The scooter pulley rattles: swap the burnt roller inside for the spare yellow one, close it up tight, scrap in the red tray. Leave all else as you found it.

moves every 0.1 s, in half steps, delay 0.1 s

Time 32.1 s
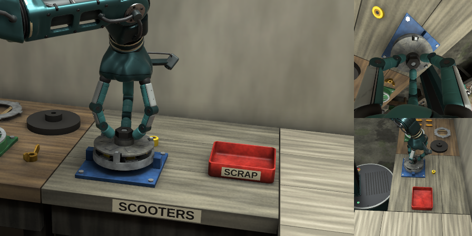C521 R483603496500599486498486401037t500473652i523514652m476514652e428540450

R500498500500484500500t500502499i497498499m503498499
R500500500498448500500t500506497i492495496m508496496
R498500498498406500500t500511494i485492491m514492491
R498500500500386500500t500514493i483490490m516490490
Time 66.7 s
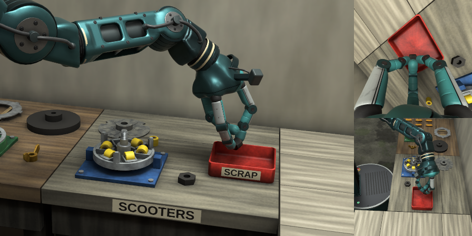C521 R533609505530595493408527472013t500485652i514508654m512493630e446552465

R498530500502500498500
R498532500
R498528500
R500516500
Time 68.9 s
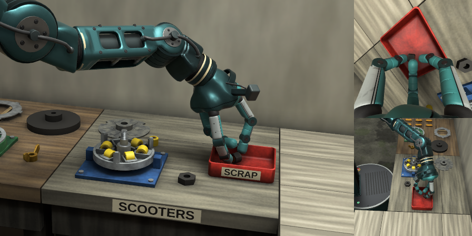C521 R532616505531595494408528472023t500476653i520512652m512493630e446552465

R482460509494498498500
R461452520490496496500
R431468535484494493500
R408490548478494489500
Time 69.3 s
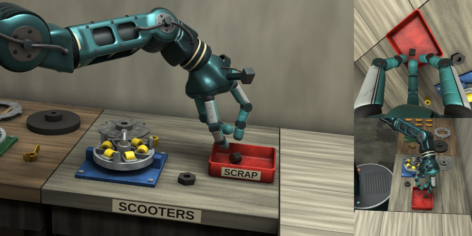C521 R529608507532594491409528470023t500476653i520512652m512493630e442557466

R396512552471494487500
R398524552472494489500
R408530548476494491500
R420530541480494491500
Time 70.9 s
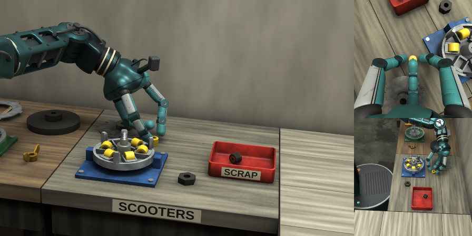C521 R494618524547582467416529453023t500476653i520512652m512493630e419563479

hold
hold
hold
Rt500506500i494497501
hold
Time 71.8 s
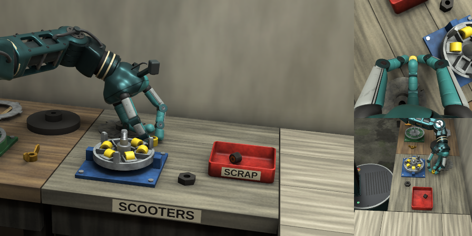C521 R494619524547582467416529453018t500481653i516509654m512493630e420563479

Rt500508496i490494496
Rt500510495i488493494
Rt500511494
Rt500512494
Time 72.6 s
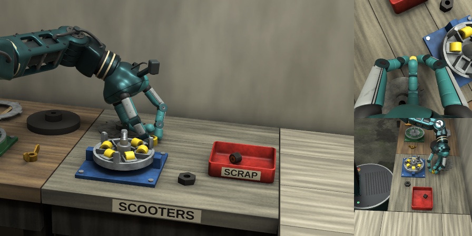C521 R494619524547582467416529453016t500483651i516509654m512493630e420563479

R506478502510510504500
R512478504520518507500
R520480505533528513500
R526486505543536514500
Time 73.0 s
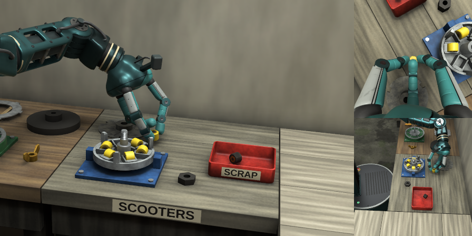C521 R495615524542585470413530461016t500483651i516509654m512493630e421562479

R528490505547540516500
R528494505547540518500
R528496505547542518500
R528498503549542516500
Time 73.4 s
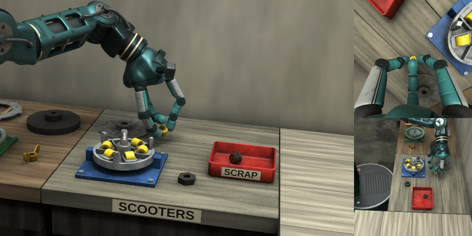C521 R500614526526596491403525497016t500483651i516509655m512493630e429557478

R526500505549540516500
R526504505549540516500
R526504505547540516500
R526506503547540518500
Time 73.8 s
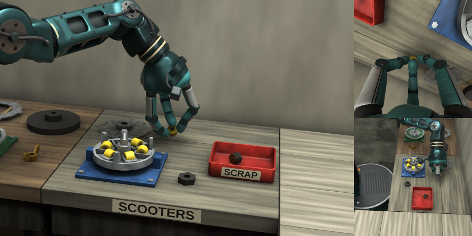C521 R505614528515597520406508533016t500483651i516509655m512493630e435556474

R524508503547540518500
R522510503545538516500
R518512503537532513500
R514512503526524509500
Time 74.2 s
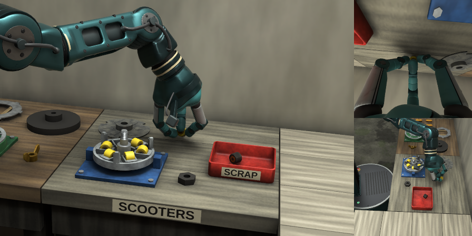C521 R511615530513587547420481557016t500483651i516509655m512493630e439557469

R508508502514512503500
hold
R498500500500500500500
hold
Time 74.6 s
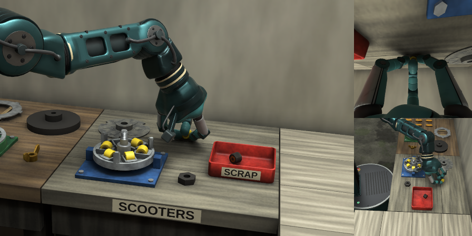C521 R513617530516581557428471562016t500483651i516509655m512493630e440558467

Rt500493500i506504500
Rt500490499i506503499
Rt500491499i506503499
Rt500493500i505503500
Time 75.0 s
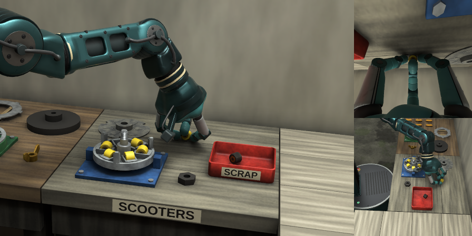C521 R513617530516581556428471562023t500476651i520511654m512493630e440558467

Rt500499501i502501499
Rt500502502
hold
hold
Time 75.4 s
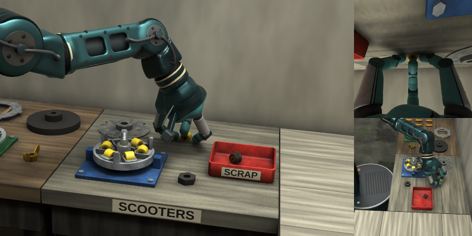C521 R513617530516581556428471562026t500474652i522513653m512493630e440558467

hold
hold
R500488500
R500476500500498500500
R500474500492488494500t500499500
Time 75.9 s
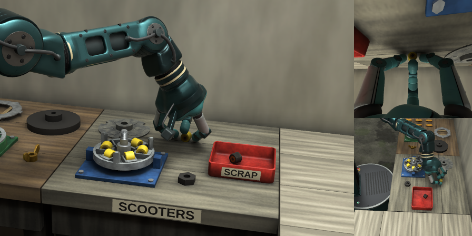C521 R513615530516581556427471562026t500475652i522513653m512493630e440558467

R498478502482476489500
R496482504469464485500
R496488504463456481500
R496494502459450480500
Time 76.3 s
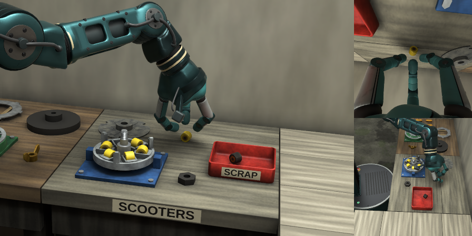C521 R512611530512588545414486550026t500474652i522513653m512493630e440556469

R494500502459450478500
R496498504459450478500
R494502502459450478500
R494502502459450478500
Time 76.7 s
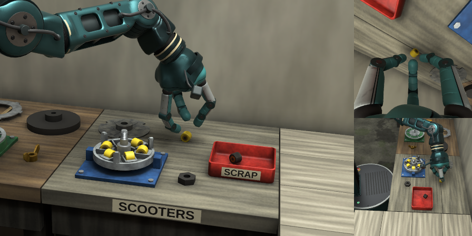C521 R511611530515597522402511515026t500474652i522513653m512493630e439552473

R494506502459448480500
R494504504459448480500
R494506502459450478500
R492508502459450478500
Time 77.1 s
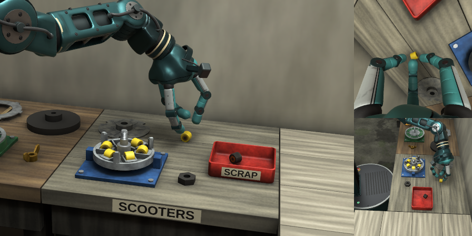C521 R510612530526597500407525472026t500474652i522513653m512493630e436552476

R492508500461452480500
R494506500467458483500
R496506500475468487500
R498504500486482493500
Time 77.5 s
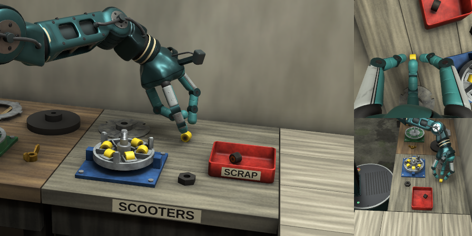C521 R510613530542590486426524438026t500474652i522513653m512493630e431557477

hold
hold
R500500500
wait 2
R500518498
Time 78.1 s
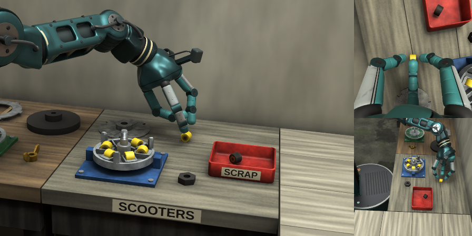C521 R509613530544588484430523433026t500474652i522513653m512493630e430558476

R498534498502502500500
R498528500
hold
hold
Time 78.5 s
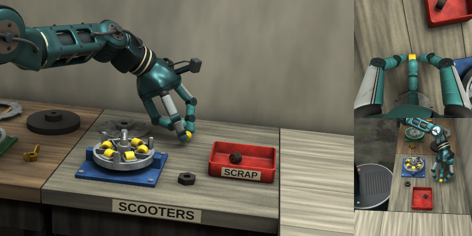C521 R509618530544588484429524434026t500474652i522513653m512493630e431557477

hold
Rt500510500i493496500
Ri494497501
Ri494497501
Ri493496500
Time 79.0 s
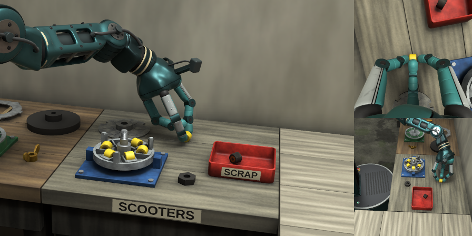C521 R509618530544588485429524434017t500482653i518510653m512493630e431557477

Ri493496499
Rt500502499i492495498
Rt500503499i490495497
Rt500505498i489494496
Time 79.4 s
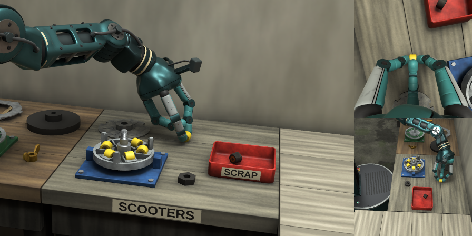C521 R509618530544588485429524434014t500483653i514508654m512493630e431557477

Rt500507497i488493494
Rt500509496i488493493
Rt500511495
hold
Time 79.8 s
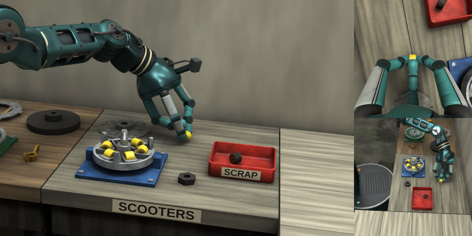C521 R509618530544588484429524434013t500483653i512507654m512493630e431557477

R500500500
R500492500
R498482498500502500500
R490466490500512502500
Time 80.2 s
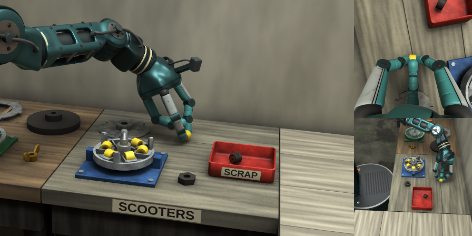C521 R509617530544588484429524434013t500483653i513507654m512493630e431557477

R473454479500524508500
R453452464499540514500
R436458451499554516500
R428468445499564518500
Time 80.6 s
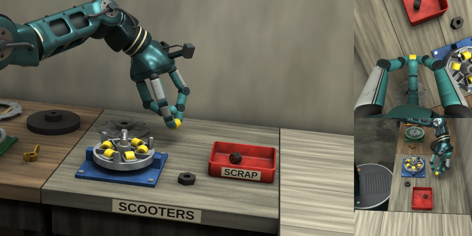C521 R502608524534591476415518451013t500483653i513507654m512493630e428560476

R426478441499566520500
R430486443499564520500
R434498447499560520500
R450508458499546516500
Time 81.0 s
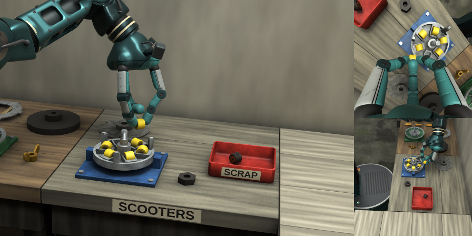C521 R486604512507594467400506494013t500483653i513507654m512493630e426561477

R467516471498530510500
R483512487498516504500
hold
hold
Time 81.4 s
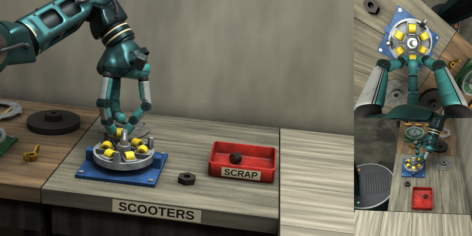C521 R479607507495594467401500514013t500483653i513507654m512493630e426562476

hold
R502502498498496508500
R502506498497494516500
R504506498495494518500
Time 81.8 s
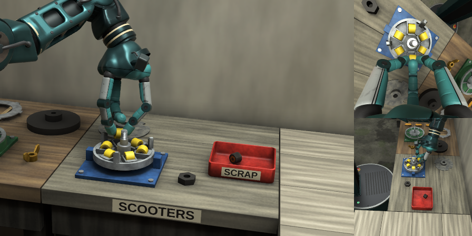C521 R479607507492594466401496512013t500483653i513507654m512493630e427561476

R504506498495494518500
R502506500
R500508500500498504500
R502506502502498498500
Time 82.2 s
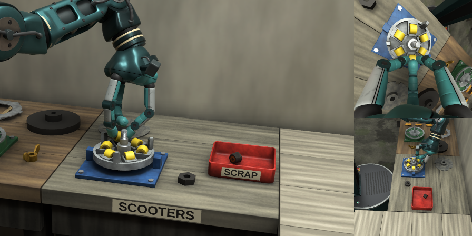C521 R480608506484591463401486509013t500483653i513507654m512493630e431556478

R504504502502500496500
R502504500504500490500
R498504498505500484500
R494506498507500480500t500501499i496497497
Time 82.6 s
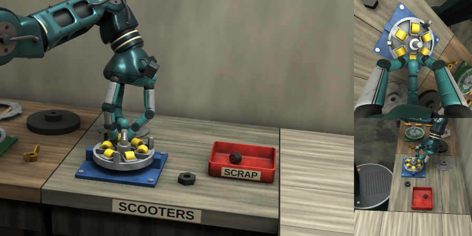C521 R480609506489593464401491508013t500484653i513508654m512493630e430558477

R492504498507500480500t500502499i493496496
R496504498506500488500t500503499i491495495
Rt500506498i489494494
R500500500t500509497i488493493
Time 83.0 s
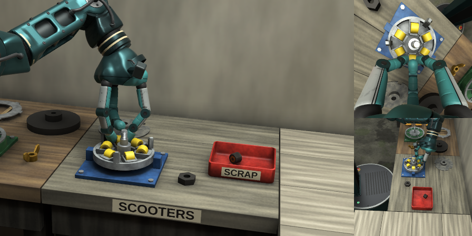C521 R479610506499595469400502508014t500482653i513507653m512493630e424566473

Rt500511496i488493494
Rt500493500i506504500
Rt500492498i506503499
hold
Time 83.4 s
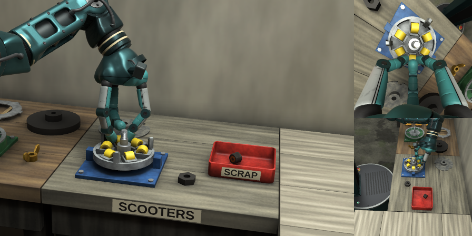C521 R479610506499595469400502508016t500480653i514508653m512493630e424566473

Rt500495499i505503500
Rt500500501i502501501
Rt500502501
Rt500506501
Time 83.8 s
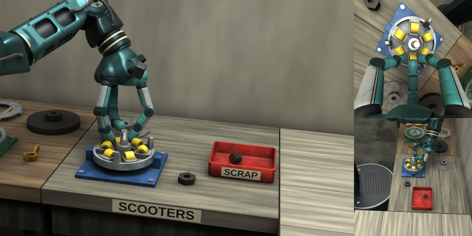C521 R479610506499595469400502508023t500475652i519511653m512493630e424566473

Rt500504501i499499500
Rt500502500
Rt500499500
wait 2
Ri501500500
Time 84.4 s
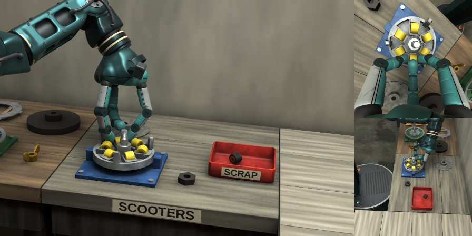C521 R479610506499595468400502508020t500478653i518510653m512493630e424566473

R500498500
R500486500
R500472504500498500500
R499468528508488500500
R500474558516478503500
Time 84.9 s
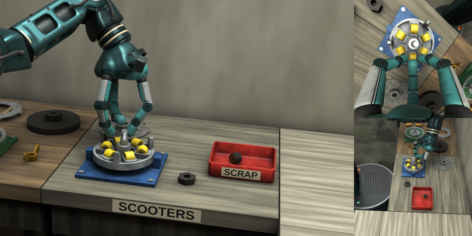C521 R479607507499595469400501507021t500478653i519511653m512493630e424565474

R501490586522466505500
R500506602526458505500
R500514602528458505500
R500516592526464507500
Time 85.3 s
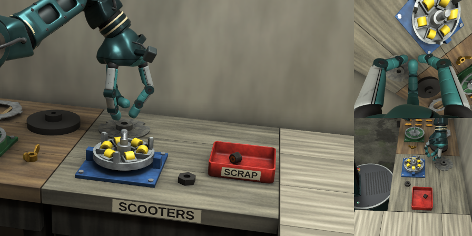C521 R480605526502599485402499481021t500478653i519511653m512493630e425561477

R501514574522472505500
R502510554516480503500
R501508528510488502500
hold
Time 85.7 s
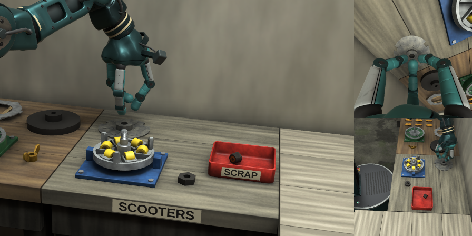C521 R480608541500600499407499463021t500478653i519511653m512493630e426556481

hold
hold
hold
R500522498t500499500i501500500m480512518
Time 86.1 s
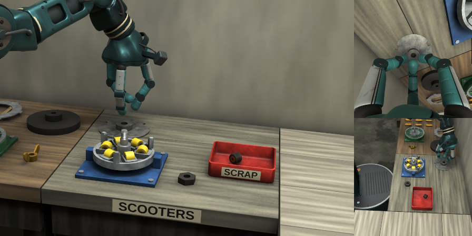C521 R480608541500600500407500462021t500478653i519511653m512493630e426557480

R500544496t500494500i506503500m464521523
R500550496t500491500i508505500m464521520
R500540498
R500522500
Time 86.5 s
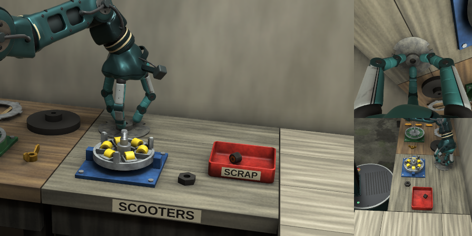C521 R480616541500600500407500462034t500472653i524514653m483510650e426558480

R498518498m489506504
Rm487507505
Rm486508505
Rt500504500i497498500m493504505
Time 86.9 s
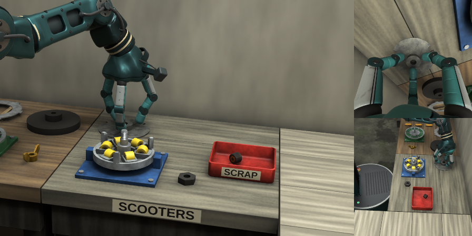C521 R480616541500600501407500462039t500469653i527516653m481511649e426557480

Rt500509500i492495500m500500504
Rt500505499i496498499m496502503
Rt500507498i491495497m503498501
Rt500514494i482490491m512493496
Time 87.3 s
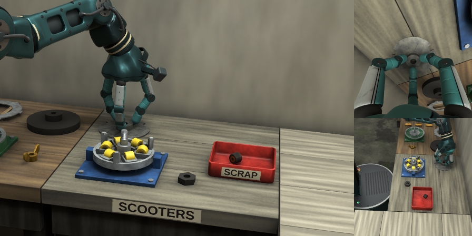C521 R480616541500600501408500462029t500476652i522512652m483510649e426557480

Rt500516493i480488489m515491494
Rt500509496i487492494m509495497
R498514500498500500500t500506498i488493495m504498499
R496514502i488493494
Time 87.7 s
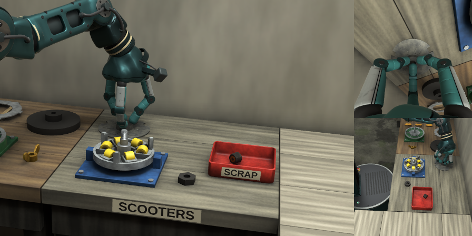C521 R480616540500600500407501462010t500484649i516509649m495503644e426558480

Rt500507497i487492493m501499499
Rt500508496i486492492m503498498
Rt500509496i485491492
R496512502i484491491m503498498
